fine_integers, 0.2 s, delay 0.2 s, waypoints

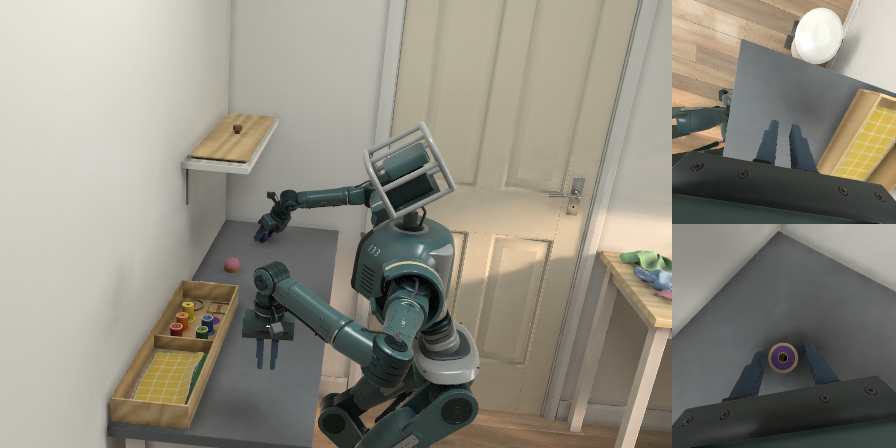R 448 -621 803, 42 -39 -82, -68 -74 0, 53. L 369 366 914, 0 1 -100, 100 1 0, 17. Base. Camera 314 1636 1752, -5 -93 -36, -100 2 9
44825,-62109,80349,26115,-10139,8202,5313,36903,36570,91380,-22139,-22272,-116,1693,0,0,0

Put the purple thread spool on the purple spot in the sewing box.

44823,-62116,80374,26068,-10208,8196,26,36903,36570,91379,-22190,-22318,-217,1693,-8,-23,0
